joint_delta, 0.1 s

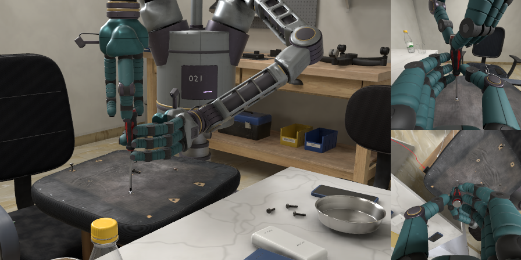R joints -13 59 -32 70 9 53 165, 841 -258 208, 1 0 -100, -99 -10 -1, 37, tips 0 -34 232, 37 31 235, 0 31 235, -37 31 234. L joints 32 104 41 88 118 43 -136, 827 -238 113, 74 -67 -1, -67 -74 0, 18, tips 0 25 232, 37 -26 235, 0 -21 235, -37 -14 234. Torso joints 175. Camera 2074 -178 461, -97 8 -25, 8 100 1

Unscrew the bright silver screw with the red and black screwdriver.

R500499500501500500500499t500501500i500499500m500499500r500500500 L500500500500500500500485t500496499i500502499m500502500r500502499
